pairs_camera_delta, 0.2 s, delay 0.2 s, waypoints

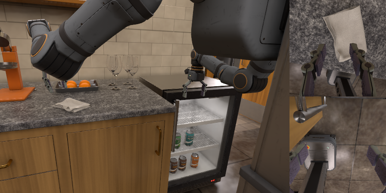R 273 1 978, -3 95 30, 94 -7 34, 106. L -373 -44 748, 3 86 50, 74 -36 57, 46. Camera 1159, 3 -95 -30

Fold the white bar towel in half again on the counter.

R: position x=-1 y=+0 z=+1 rotation rx=+0.1 ry=+0.0 rz=+0.0 | L: position x=-10 y=+6 z=-55 rotation rx=+3.6 ry=+13.3 rz=-6.7 grip=+34
